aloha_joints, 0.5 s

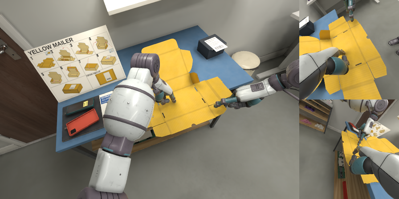R joints 34 49 -28 111 71 -60 -34, 581 -218 800, 3 5 -100, 46 88 6, 0, tips 36 102 107, 33 157 130, 8 54 93. L joints 66 24 -46 83 54 -94 -42, 727 129 827, -7 44 -89, -14 88 45, 0, tips 37 -102 108, 30 -163 134, 8 -54 93. Torso joints 499. Base. Camera 377 206 1426, 55 -8 -83, -33 -94 -12
[1.150, 0.421, -0.803, 1.442, 0.942, -1.645, -0.737, 0.00, 0.037, -0.102, 0.108, 0.030, -0.163, 0.134, 0.008, -0.054, 0.093, 0.587, 0.861, -0.485, 1.930, 1.232, -1.046, -0.587, 0.00, 0.036, 0.102, 0.107, 0.033, 0.157, 0.130, 0.008, 0.054, 0.093, 0.499, 0.000, 0.000, 0.000]

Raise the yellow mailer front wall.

[1.161, 0.409, -0.832, 1.425, 0.911, -1.661, -0.725, 0.00, 0.036, -0.102, 0.108, 0.032, -0.164, 0.134, 0.008, -0.054, 0.093, 0.426, 0.840, -0.506, 2.086, 0.989, -0.965, -0.364, 0.00, 0.036, 0.102, 0.108, 0.033, 0.157, 0.130, 0.008, 0.054, 0.094, 0.498, 0.000, 0.000, 0.000]
